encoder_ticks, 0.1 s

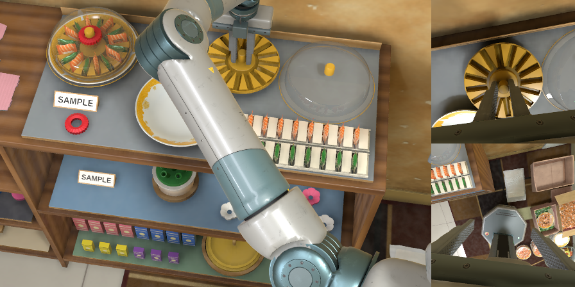R joints 114 5 -67 110 -59 103 -66, 357 65 1145, 0 0 -100, 0 -100 0, 128. L joints -46 122 18 81 120 -63 20, 578 616 875, 0 0 -100, 31 -95 0, 24. Torso joints 610. Base. Camera -352 167 2213, 44 25 -86, 47 -88 -1
3342,2104,1280,3305,1381,3216,1296,128,1520,3442,2251,2967,3412,1327,2274,24,610,0,0,2048

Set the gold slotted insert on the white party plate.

3342,2104,1280,3305,1381,3216,1296,128,1518,3443,2253,2965,3414,1326,2273,19,610,0,0,2048
